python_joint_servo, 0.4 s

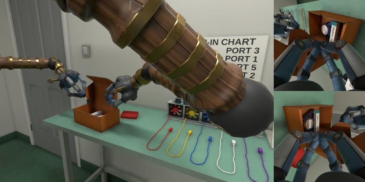R joints 58 53 -97 108 89 -53 -2, 608 10 158, 5 81 -58, 74 37 57, 6, tips 0 -14 178, 12 -1 179, 0 12 178, -11 -1 178. L joints 71 62 -97 95 116 -68 -35, 622 222 159, -4 -82 -57, -68 44 -59, 0, tips 0 13 179, 14 3 179, 1 -7 176, -13 2 179. Torso joints 407. Base. Camera -36 -491 416, 85 46 -25, 48 -88 0
right.servo_j([1.013, 0.920, -1.691, 1.886, 1.558, -0.929, -0.031])
right.gripper.move(0.006)
right.move_thumb(0.000, -0.014, 0.178)
right.move_index(0.012, -0.001, 0.179)
right.move_middle(0.000, 0.012, 0.178)
right.move_ring(-0.011, -0.001, 0.178)
left.servo_j([1.247, 1.087, -1.695, 1.656, 2.020, -1.194, -0.613])
left.gripper.move(0.000)
left.move_thumb(0.000, 0.013, 0.179)
left.move_index(0.014, 0.003, 0.179)
left.move_middle(0.001, -0.007, 0.176)
left.move_ring(-0.013, 0.002, 0.179)
torso.move(0.407)
base.move(0.000, 0.000, 0.000)

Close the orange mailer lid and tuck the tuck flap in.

right.servo_j([1.123, 0.925, -1.703, 1.900, 1.596, -0.955, -0.105])
right.gripper.move(0.087)
right.move_thumb(0.000, -0.051, 0.179)
right.move_index(0.052, 0.000, 0.179)
right.move_middle(0.001, 0.055, 0.179)
right.move_ring(-0.053, -0.001, 0.179)
left.servo_j([1.178, 1.126, -1.641, 1.455, 2.105, -1.353, -0.775])
left.gripper.move(0.085)
left.move_thumb(0.000, 0.050, 0.179)
left.move_index(0.053, 0.002, 0.179)
left.move_middle(0.001, -0.058, 0.178)
left.move_ring(-0.053, 0.003, 0.180)
base.move(0.000, 0.000, 0.001)
